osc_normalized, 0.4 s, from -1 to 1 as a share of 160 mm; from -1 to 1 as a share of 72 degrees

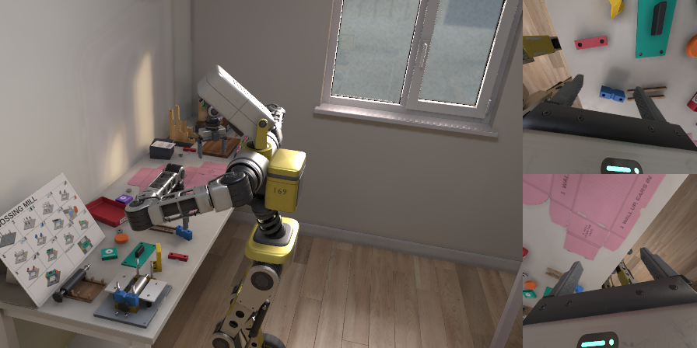R 330 -370 232, -1 0 -100, -71 -70 1, 104. L 331 45 118, 0 0 -100, 94 -33 0, 90. Base. Camera -282 1430 1072, 19 -88 -44, -97 -24 6

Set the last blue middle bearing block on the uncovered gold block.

[0.000, 0.000, 0.000, 0.000, 0.000, 0.000, -0.88, -0.009, -0.414, -0.136, 0.001, 0.000, -0.047, -0.64, 0.000, 0.000, 0.000]
